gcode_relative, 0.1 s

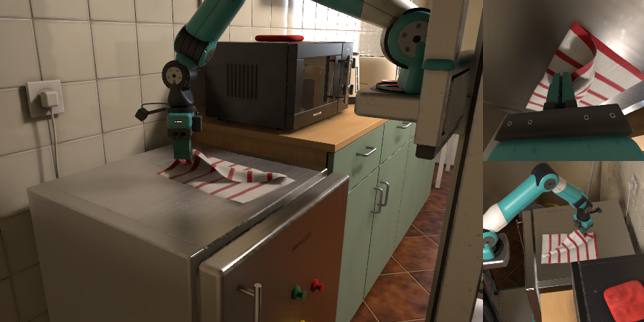R 683 91 63, -3 5 -100, 59 -81 -6, 3. Camera 41 748 339, 55 -78 -31, -82 -58 1

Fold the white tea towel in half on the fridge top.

G91 G1 X3.7 Y-8.8 Z0.9 A0.7 B0.5 C-3.7 S5.5
